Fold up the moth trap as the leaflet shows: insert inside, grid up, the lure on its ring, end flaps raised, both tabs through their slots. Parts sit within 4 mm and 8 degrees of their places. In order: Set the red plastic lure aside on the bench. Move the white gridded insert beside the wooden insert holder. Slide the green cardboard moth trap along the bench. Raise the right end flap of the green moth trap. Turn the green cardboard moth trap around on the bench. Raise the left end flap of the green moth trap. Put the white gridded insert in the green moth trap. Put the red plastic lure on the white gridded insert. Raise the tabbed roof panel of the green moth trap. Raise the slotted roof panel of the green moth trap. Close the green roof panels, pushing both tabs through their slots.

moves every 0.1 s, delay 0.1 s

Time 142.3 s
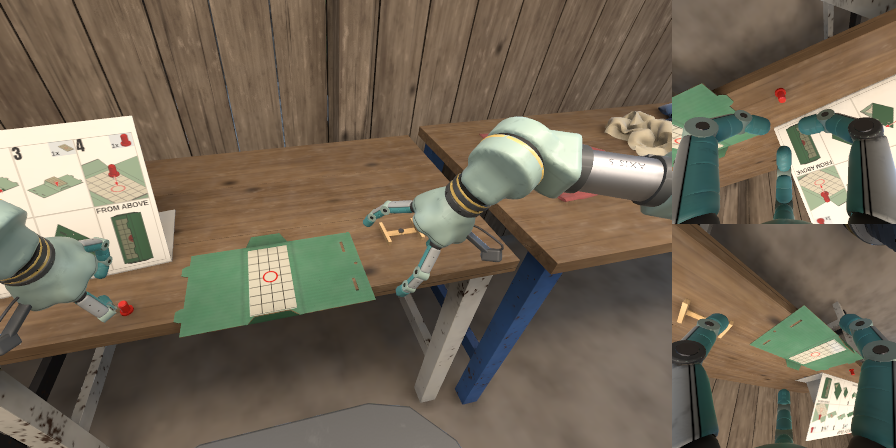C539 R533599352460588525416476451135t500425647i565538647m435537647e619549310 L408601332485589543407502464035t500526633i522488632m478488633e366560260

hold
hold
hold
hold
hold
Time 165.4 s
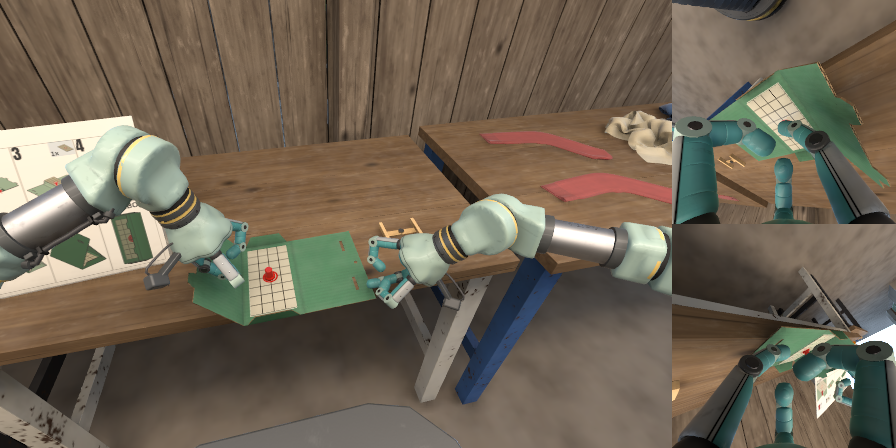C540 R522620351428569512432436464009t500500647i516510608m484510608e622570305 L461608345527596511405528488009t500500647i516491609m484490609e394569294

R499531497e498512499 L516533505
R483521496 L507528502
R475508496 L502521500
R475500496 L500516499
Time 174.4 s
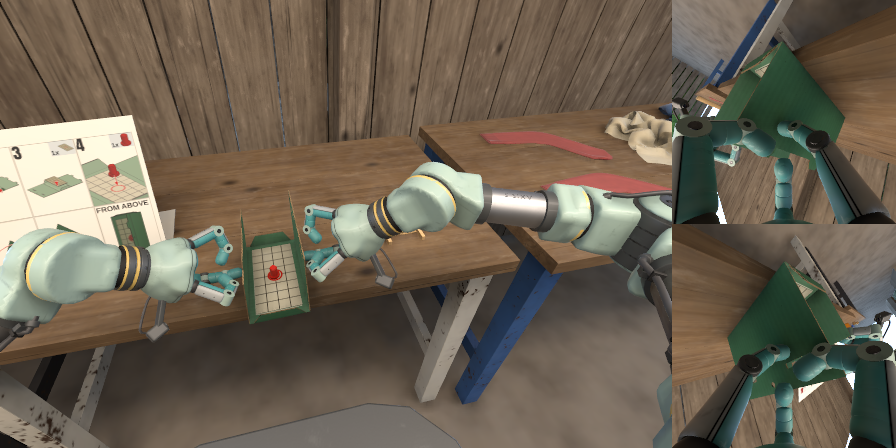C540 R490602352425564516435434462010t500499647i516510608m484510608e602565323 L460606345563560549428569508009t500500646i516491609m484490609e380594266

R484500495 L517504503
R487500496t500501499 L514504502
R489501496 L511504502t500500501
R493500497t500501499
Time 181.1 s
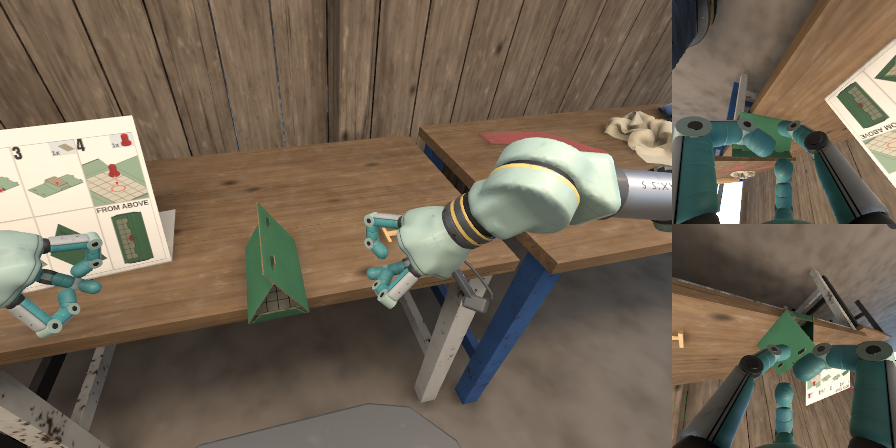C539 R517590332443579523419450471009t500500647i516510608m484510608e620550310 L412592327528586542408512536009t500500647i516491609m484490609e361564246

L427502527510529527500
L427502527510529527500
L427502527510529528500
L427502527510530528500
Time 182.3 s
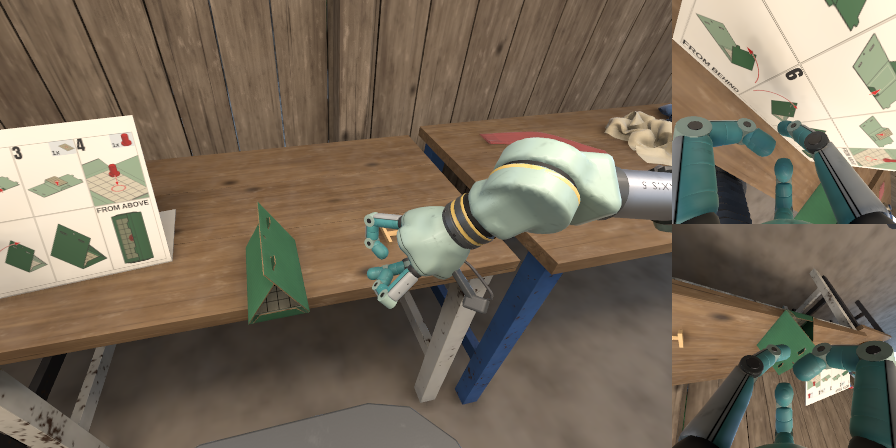C539 R517590331443579523419450471009t500500647i516510608m484510608e620550310 L350595351502584554482447583009t500500647i516491609m484490609e362559251

hold
hold
hold
B500503500
B500513500
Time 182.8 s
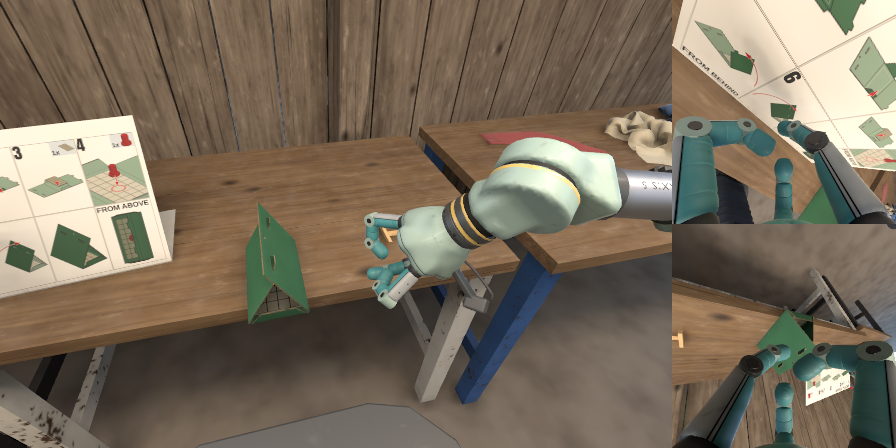C539 R517590332443579523419450471009t500500647i516510608m484510608e620550310 L350595351501584555484446583009t500500647i516491609m484490609e362559251

B500527499
B500540499
B500550499
B500556499
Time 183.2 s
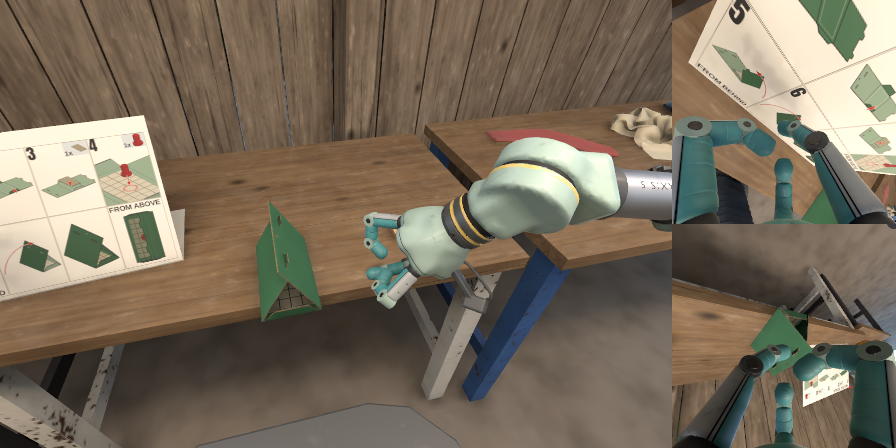C540 R516590331443579523419449471009t500500647i516510608m484510608e617550310 L349594351500584554484446583009t500500647i516491609m484490609e360559250

B500559499
B500558499
B500554499
B500546499
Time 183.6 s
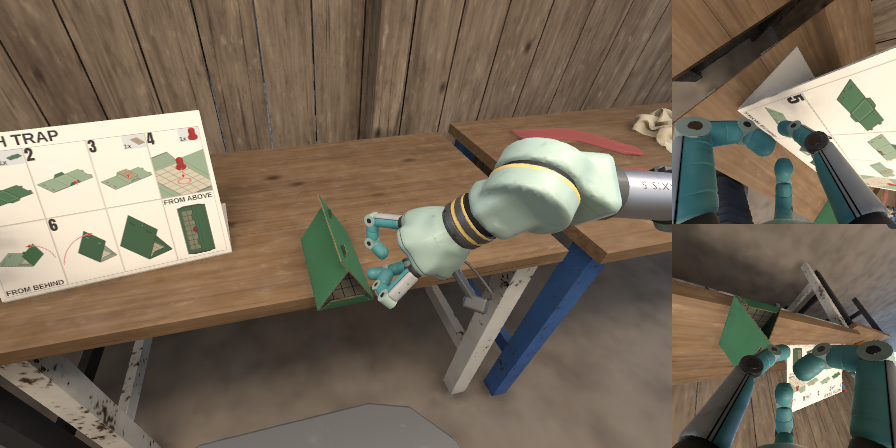C539 R517590332443579523419450471009t500500647i516510608m484510608e618550309 L350595351501584555483446583009t500500647i516491609m484490609e360559250

B500535499
B500521500
R505500500
hold
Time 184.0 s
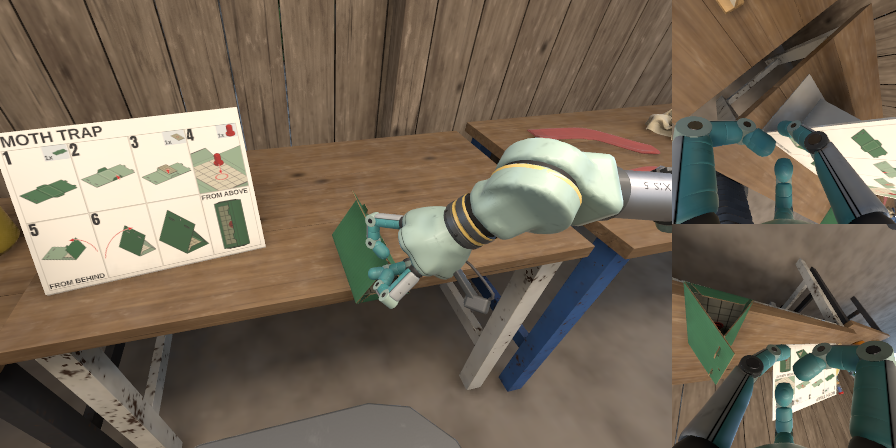C539 R518590332443579523418450471009t500500647i516510608m484510608e622550310 L351595351501584555483446583009t500500647i516491609m484490609e364559251

hold
hold
hold
hold
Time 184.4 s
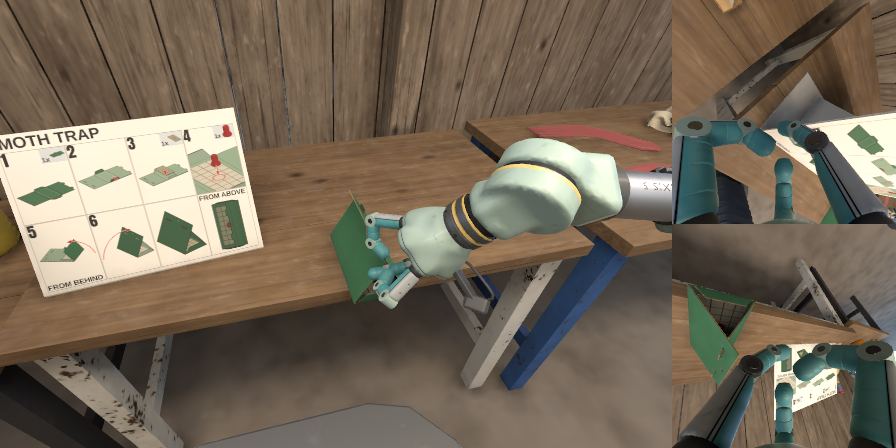C539 R517591332443579523419449471009t500500647i516510608m484510608e619550310 L350594351501584554484446583009t500500647i516491609m484490609e361559251

hold
hold
L501503510
L501508520
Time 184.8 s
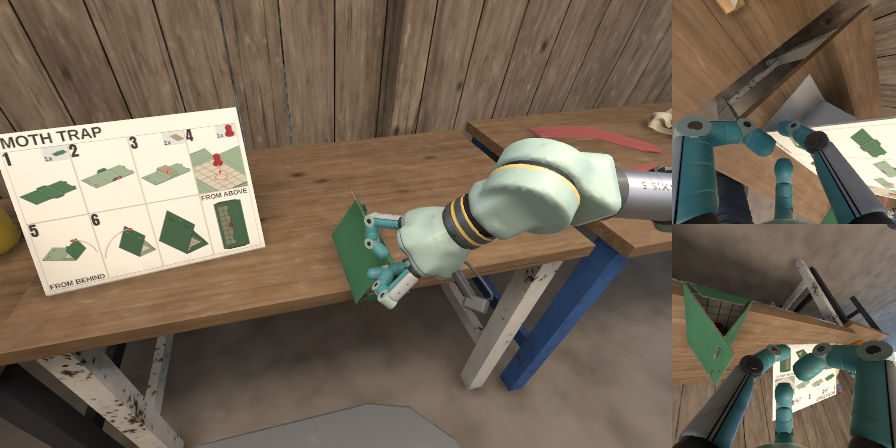C539 R517590332443579523419450471009t500500647i516510608m484510608e620550310 L350595351501584555484446583009t500500647i516491609m484490609e363559251

L502513529
L506513532
L513509526
L519504519
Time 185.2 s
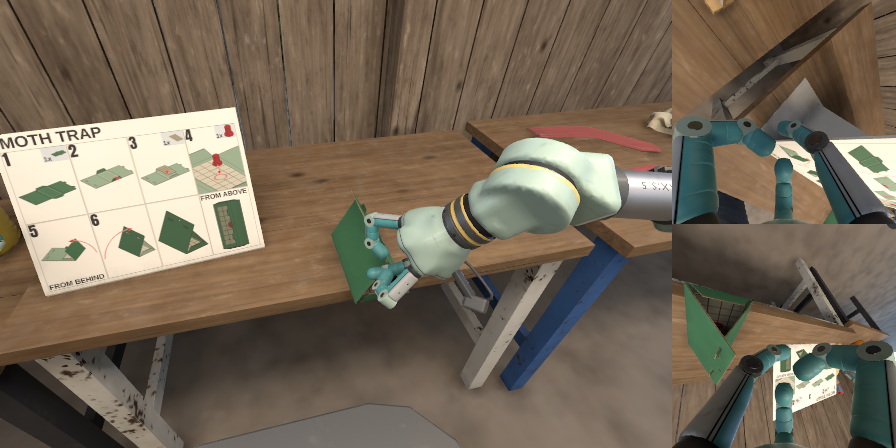C539 R517590332443579523419450471009t500500647i516510608m484510608e620550310 L350598358501584554484447583009t500500647i516491609m484490609e366560259

L521500511
L520499507
L521499506
L524499508
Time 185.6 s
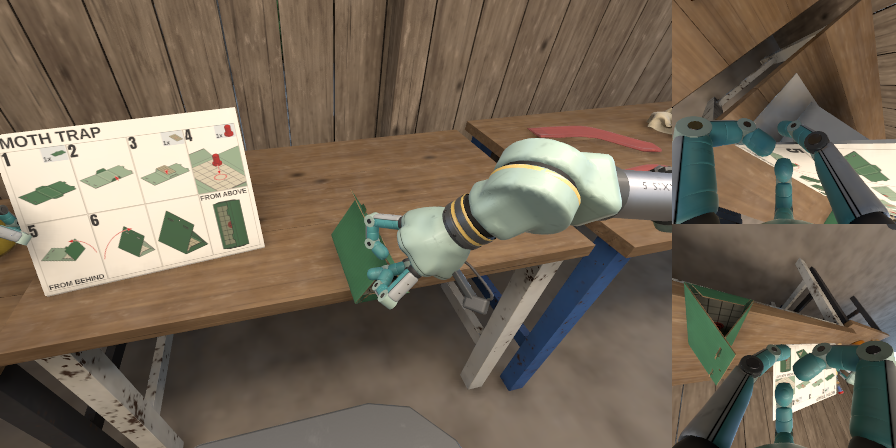C539 R517590331443579523419450471009t500500647i516510608m484510608e620550310 L356600364501584554484446583009t500500647i516491609m484490609e368561263

L532498511t500500499
L538498513
L542498514
L544498514
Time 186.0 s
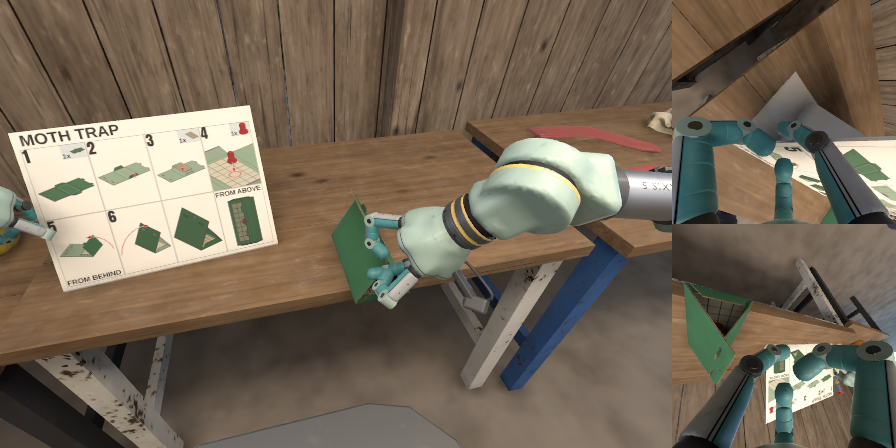C539 R517590331443579523419450471009t500500647i516510608m484510608e620550310 L365600368501584555483446583009t500500646i516491609m484490609e369562266

L543498514
L542498514
L537498512
L531498510t500501501
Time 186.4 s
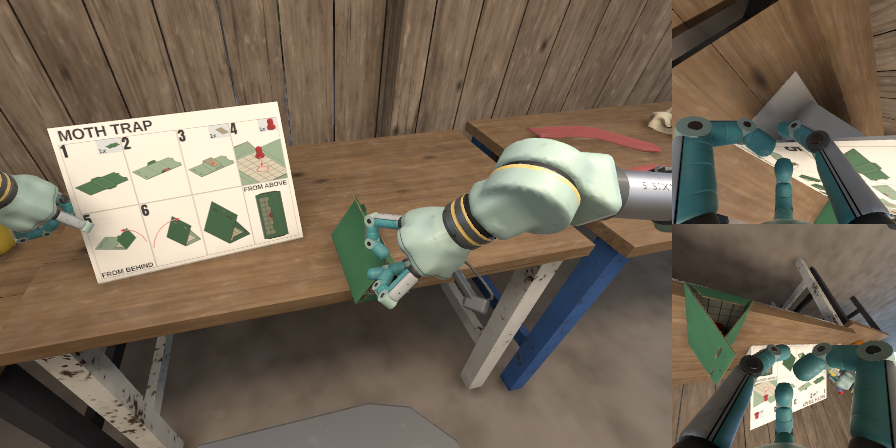C539 R517590331443579523419450471009t500500647i516510608m484510608e620550310 L378600373501584554484446583009t500500646i516491609m484490609e372562271

L519499506
hold
hold
hold
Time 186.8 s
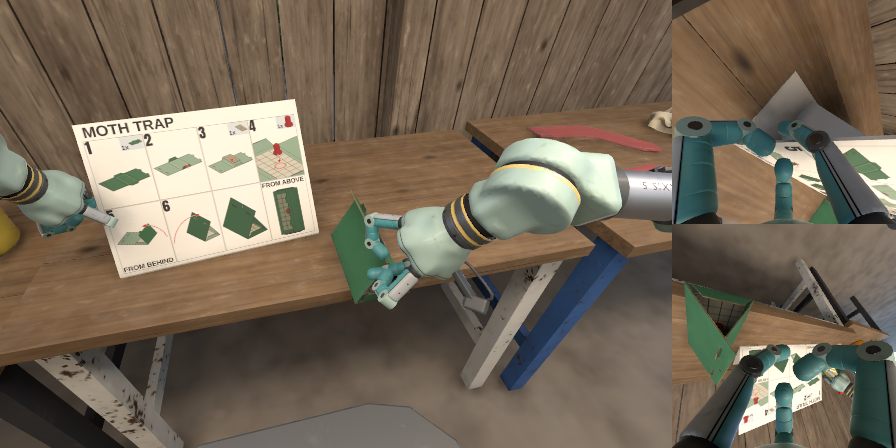C540 R517590331443579523419450471009t500500647i516510608m484510608e620550310 L386600376501584554484446583009t500500647i516491609m484490609e375562275

L510498502
L519498506
L529498509
L534499511t500499500
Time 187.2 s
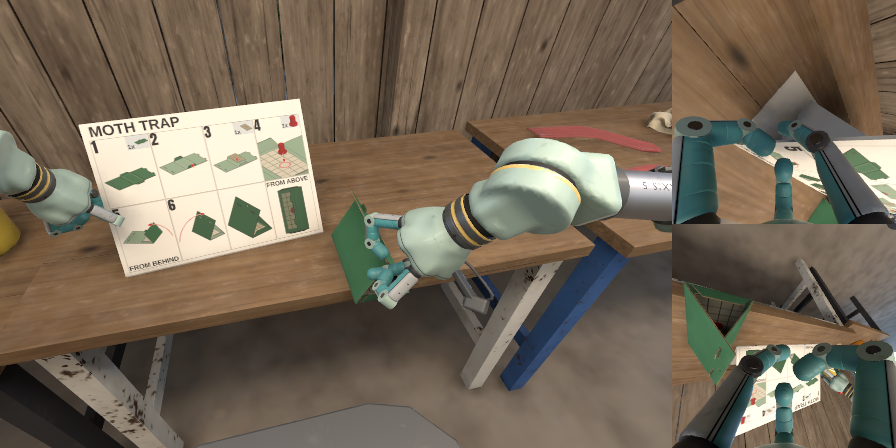C539 R517590331443579523419450471009t500500647i516510608m484510608e620550310 L388600377501584555484446583009t500500647i516491609m484490609e376562276

L537499512
L538499513
L538498513
L538498513
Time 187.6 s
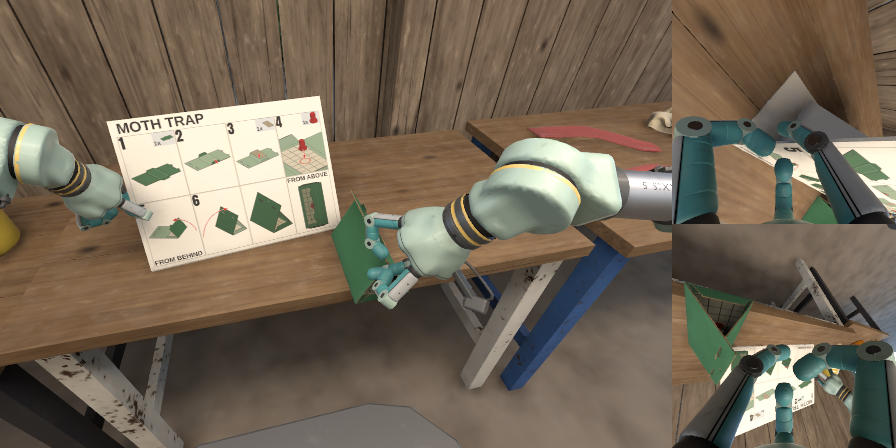C539 R517590331443579523419450471009t500500647i516510608m484510608e620550310 L401600381501584554483446583009t500499647i516491609m484490609e380562281

L538498513
L538499512
L537499512t500501499
L535499512
